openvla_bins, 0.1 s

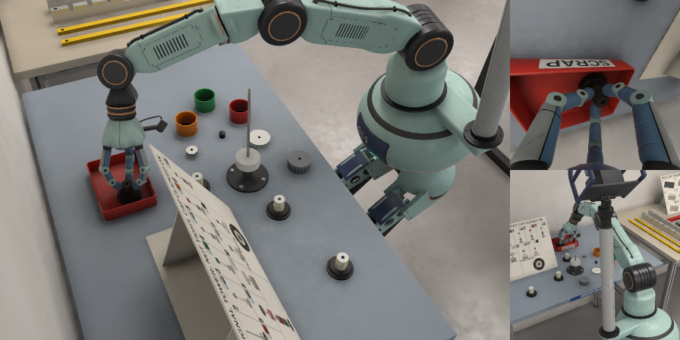R -283 26 1174, -1 93 38, 5 38 -92, 19, tips 0 -10 145, 19 11 146, -18 11 146. Base. Camera 1712, 2 -67 -74

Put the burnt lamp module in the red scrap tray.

129 122 121 128 128 128 65 128 122 129 131 129 128 124 130 128 128 128 128
